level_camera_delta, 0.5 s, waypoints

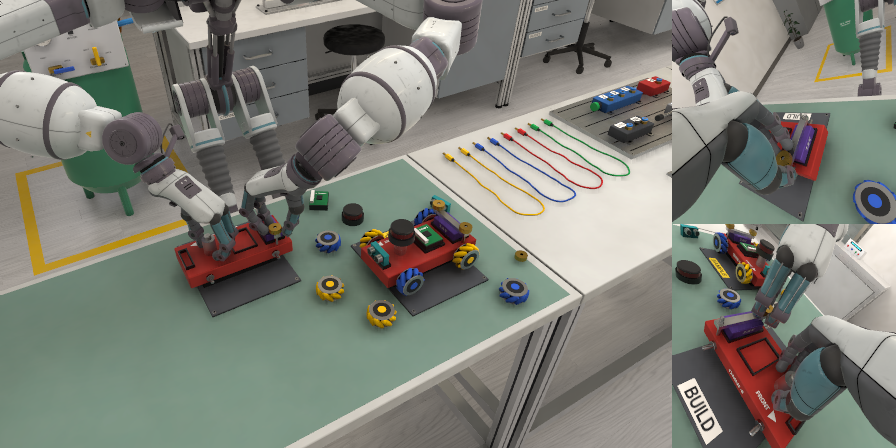R -256 705 782, 0 100 1, 86 0 -51, 28, tips 22 35 152, 33 83 154, 9 84 154. L -126 676 805, -3 100 2, 95 4 -32, 24, tips 21 -35 153, 33 -79 154, 8 -79 154. Base. Camera 780, -1 64 77, 100 1 0

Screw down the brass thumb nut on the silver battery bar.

R498512500500500500504t500497501i500501501m500501500 L500500500499414501511t501505500i500494500m501493500 B500500501
